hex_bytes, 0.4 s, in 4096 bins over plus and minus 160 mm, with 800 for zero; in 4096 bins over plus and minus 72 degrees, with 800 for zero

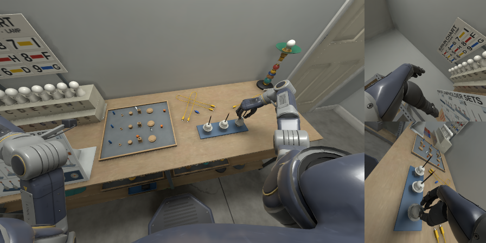R 366 606 481, 0 100 0, -99 0 16, 14, tips 15 32 124, 24 61 126, 6 61 125, -10 40 66, -22 39 60. L -520 319 194, -76 62 19, 54 77 -36, 96, tips 15 12 123, 21 -106 124, 4 -106 125, -13 -107 122, -28 -104 102. Base. Head -11 54. Camera 711, 0 81 59, 100 0 0

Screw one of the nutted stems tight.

8017FA8057FD7F982CF567FF8397F78017A88098007CF8018008008008008008007FB800800800800800000800800800800800800800800800800800800800800800800800800800800
